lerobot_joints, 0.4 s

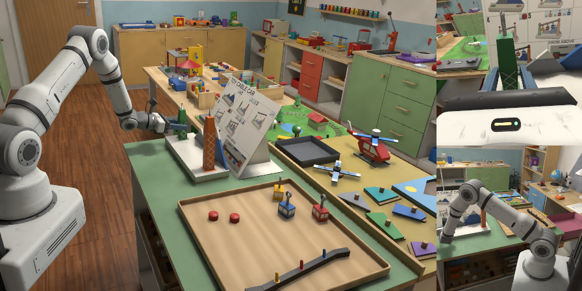R joints 6 57 98 -123 61 158, 731 -230 94, 56 -79 -24, -82 -58 0, 43. Torso joints 486. Base. Camera -596 -619 668, 89 15 -43, 19 -98 4
{"j1.pos": 5.6, "j2.pos": 56.6, "j3.pos": 97.8, "j4.pos": -122.7, "j5.pos": 60.8, "j6.pos": 158.0, "grip.pos": 40, "t1.pos": 486.3, "forward.pos": 0.0, "left.pos": 0.0, "turn_left.pos": 0.0}

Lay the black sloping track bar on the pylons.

{"j1.pos": 0.9, "j2.pos": 50.0, "j3.pos": 108.9, "j4.pos": -119.7, "j5.pos": 64.3, "j6.pos": 160.9, "grip.pos": 40, "t1.pos": 486.3, "forward.pos": 0.0, "left.pos": 0.0, "turn_left.pos": 0.0}
